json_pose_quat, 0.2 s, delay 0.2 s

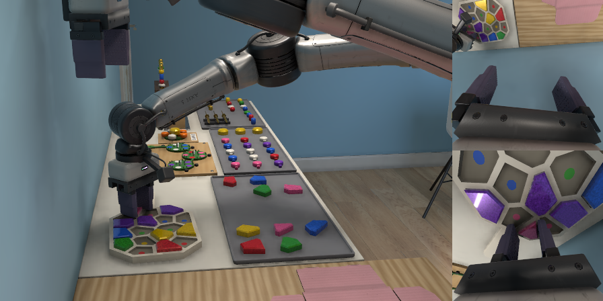R 663 -150 878, 0 -1 -100, 46 89 0, 34. L 614 120 1211, 0 0 -100, 0 100 0, 94. Base. Camera 333 907 1345, 13 -94 -31, -99 -14 0
{"right": {"position": [0.663, -0.150, 0.878], "rotation": [0.001, 0.236, 0.972, -0.002], "gripper": 0.034}, "left": {"position": [0.614, 0.120, 1.211], "rotation": [0.000, 0.000, -1.000, 0.000], "gripper": 0.094}, "base": [0.000, 0.000, 0.000]}

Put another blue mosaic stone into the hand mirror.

{"right": {"position": [0.636, -0.149, 0.897], "rotation": [0.001, 0.293, 0.956, -0.002]}}
